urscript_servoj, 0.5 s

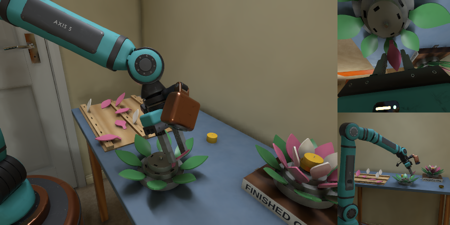R joints 43 -2 116 -24 45 50, 477 -483 101, 9 -48 -87, 98 19 0, 38. Camera 204 -792 406, 56 71 -42, 79 -61 2
servoj([0.7584, -0.0365, 2.0186, -0.4214, 0.7784, 0.8685])
rq_move(168)

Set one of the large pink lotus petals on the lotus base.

servoj([0.7562, -0.0318, 2.0266, -0.4296, 0.7745, 0.8867])
rq_move(173)
